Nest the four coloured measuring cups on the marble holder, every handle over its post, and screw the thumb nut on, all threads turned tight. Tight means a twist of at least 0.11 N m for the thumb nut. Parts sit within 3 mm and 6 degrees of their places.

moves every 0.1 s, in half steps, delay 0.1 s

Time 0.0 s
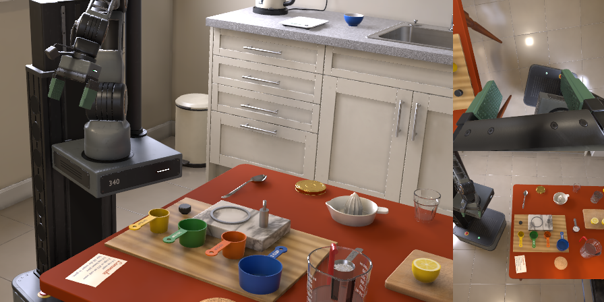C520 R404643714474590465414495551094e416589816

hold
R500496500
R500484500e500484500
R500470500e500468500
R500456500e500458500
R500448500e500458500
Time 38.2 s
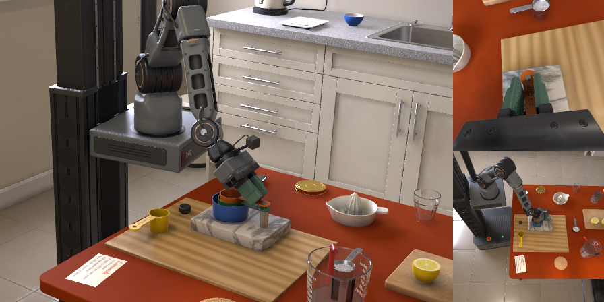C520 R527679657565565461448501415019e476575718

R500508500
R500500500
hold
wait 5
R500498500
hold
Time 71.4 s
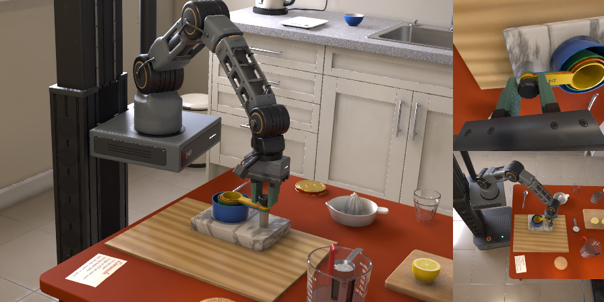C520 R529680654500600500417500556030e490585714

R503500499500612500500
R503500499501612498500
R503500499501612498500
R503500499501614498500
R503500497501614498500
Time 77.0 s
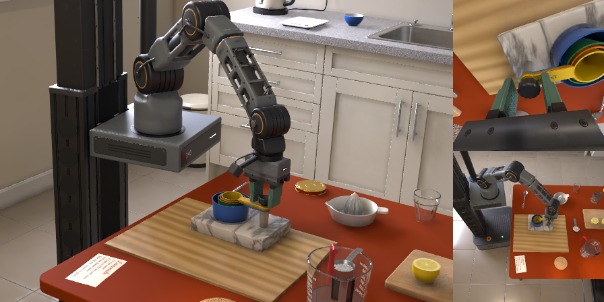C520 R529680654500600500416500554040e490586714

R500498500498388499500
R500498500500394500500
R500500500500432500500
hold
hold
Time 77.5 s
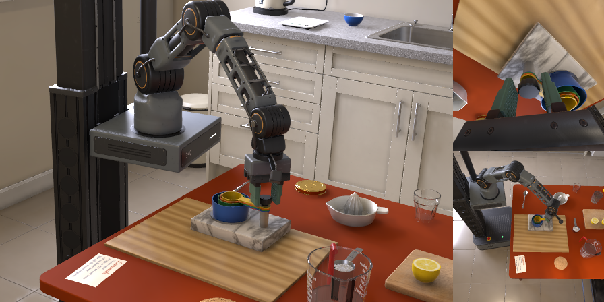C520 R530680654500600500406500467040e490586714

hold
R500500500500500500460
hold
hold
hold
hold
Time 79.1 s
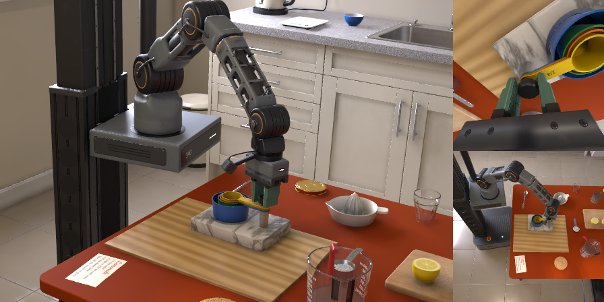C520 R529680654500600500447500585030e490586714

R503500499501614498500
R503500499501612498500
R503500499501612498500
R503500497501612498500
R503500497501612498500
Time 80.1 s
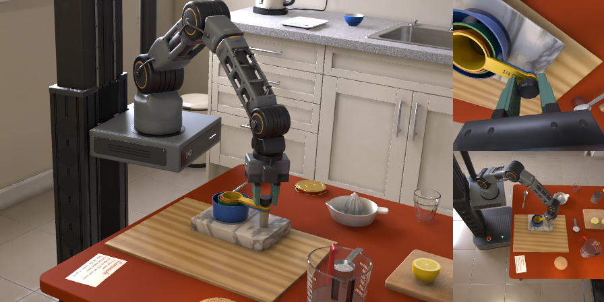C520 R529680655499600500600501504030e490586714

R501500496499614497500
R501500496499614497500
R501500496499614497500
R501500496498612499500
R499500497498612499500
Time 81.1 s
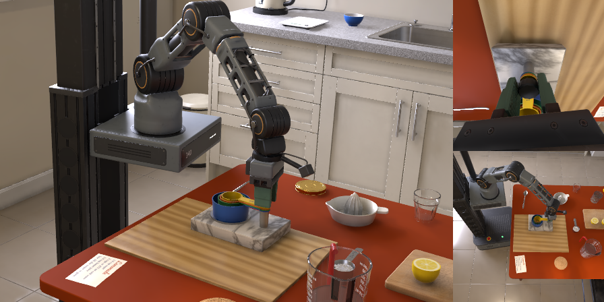C520 R530680654500600500454500411030e490586714

R500500500500544500500
hold
hold
R500500500500500500510
R498500499500500500509
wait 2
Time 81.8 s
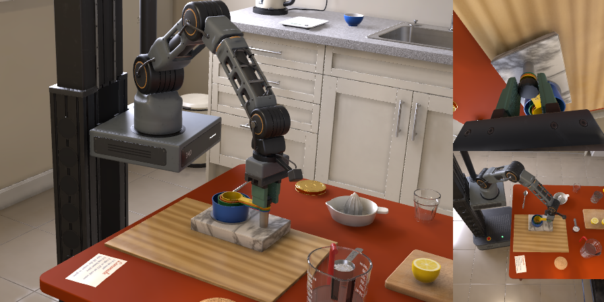C520 R530680654500600500430500429030e490586714

R500500500
hold
R502500501500492500500
R500500500500456500500
R500500500498418499500
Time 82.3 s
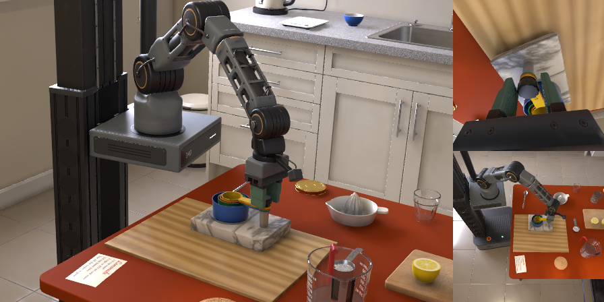C520 R529680654500600500432500427039e490586714

R500500500498400499500
R500500500500398500500
R500500500500398500500
R500500500500396500500
R500500500500396500500
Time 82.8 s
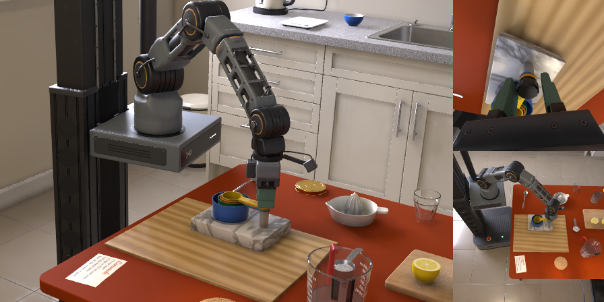C520 R530681654500600500510500401039e490586714

R500500500500396500500
R500500500500396500500
R500500500500396500500
R500500500500396500500
R500500500500396500500
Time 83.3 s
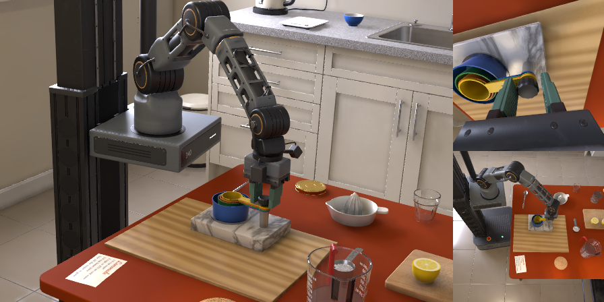C520 R530681654500600500588500452039e490586714

R500500500500396500500
R500500500500404500500
R500500500500438500500
hold
hold
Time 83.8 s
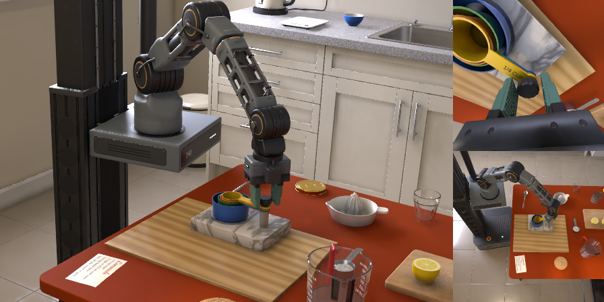C520 R530681654500600501594500533039e490586714

R500500500498500499500
hold
R500498500500500500500
hold
hold
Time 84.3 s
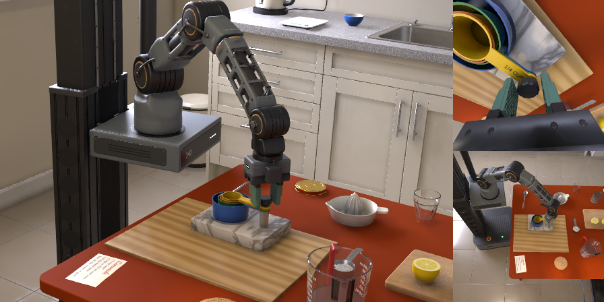C520 R530680654500600500594500534039e490586714

R500502500500500500461
hold
R500500500
hold
hold
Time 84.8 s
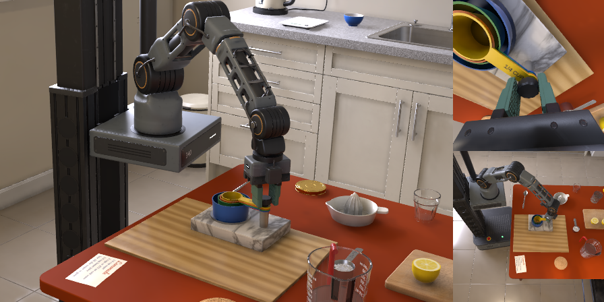C520 R530681654500600500594500534030e490586714

hold
R500498500500508500500
R500498500500544500500
R500498500500584500500
R500498500500604500500
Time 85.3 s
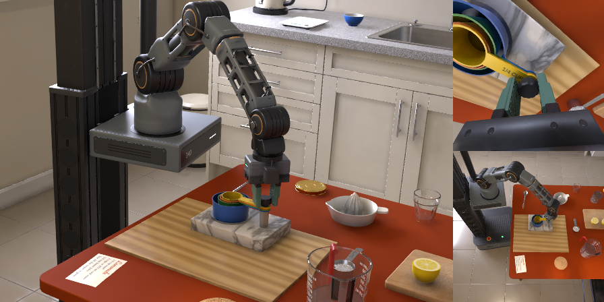C520 R529681654500600500599500513030e490586714

R500498500502606501500
R502498501502608501500
R502498501500608500500
R502498501500608500500
R502498501500602500500
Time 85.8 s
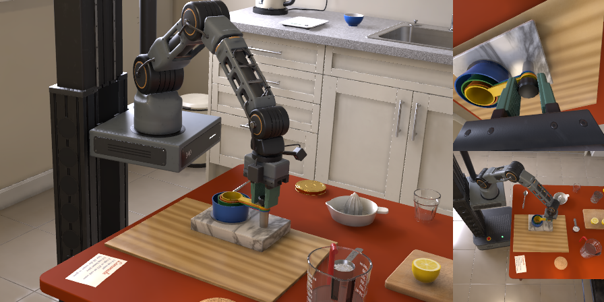C520 R529681654500600500565500424030e490586714

R503498499500580500500
R503498499500558500500
R503498499500546500500
R503498499500540500500
R503498499500526500500
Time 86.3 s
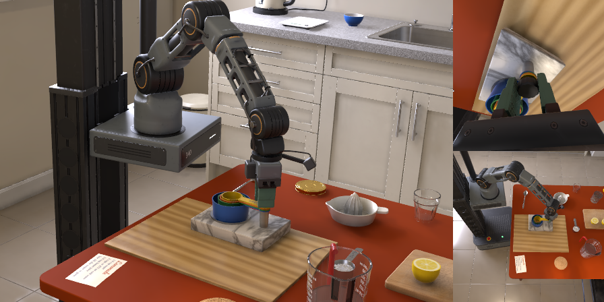C520 R529681654500600500509500400030e490586714

hold
hold
R500500500500500500500
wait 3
R500500500500500500530
hold
hold
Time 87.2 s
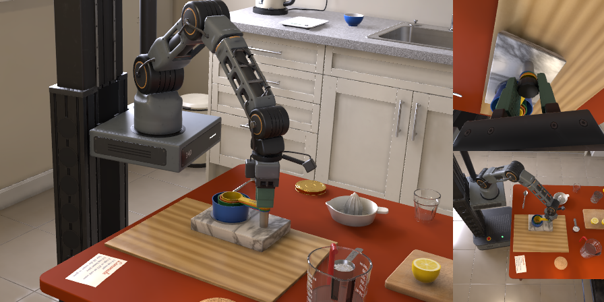C520 R529681654500600500502500400030e490586714

hold
hold
hold
hold
R503492499498500499500
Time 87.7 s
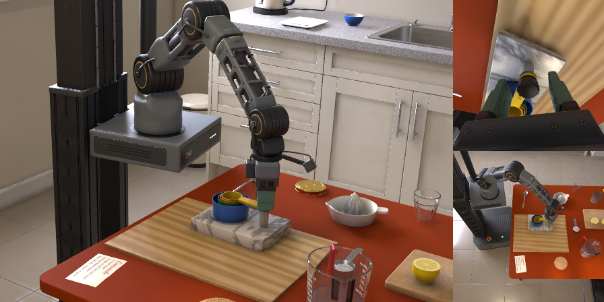C520 R529681654500600500502500400060e490586714

R505482498497500497500
R501466503492500493500
R495450507485500488500
R486430521478500485500
R476416536476500485500
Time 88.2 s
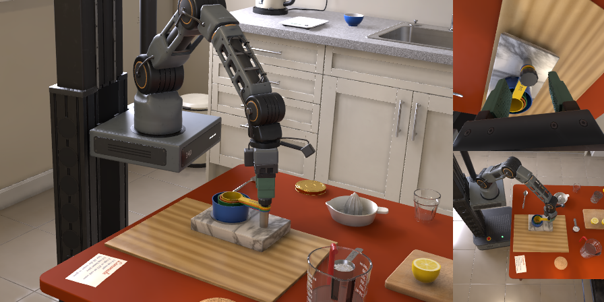C520 R529672655507599491501491400060e487580718

R470414547474500484500
R468422546475500482500
R476440536476500485500
R483460524479500486500
R493482512488500491500
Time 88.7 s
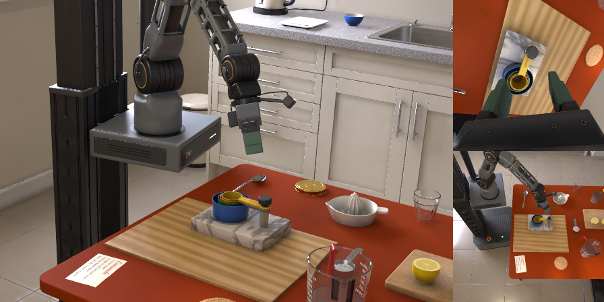C520 R522653666521592468498468405060e474562740

R497494503
hold
hold
hold
hold
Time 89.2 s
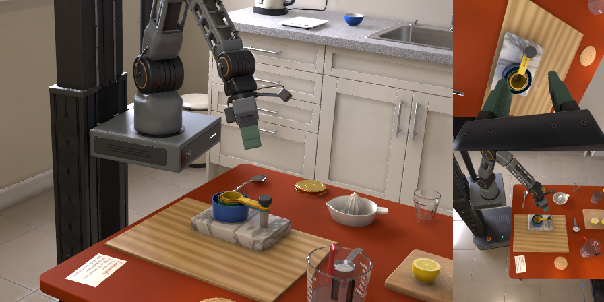C520 R521651667523591465497465406060e471560744

hold
hold
hold
hold
hold
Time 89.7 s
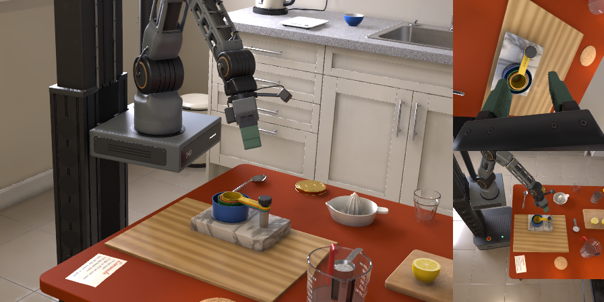C520 R521651667523591465497465406060e471560744

done
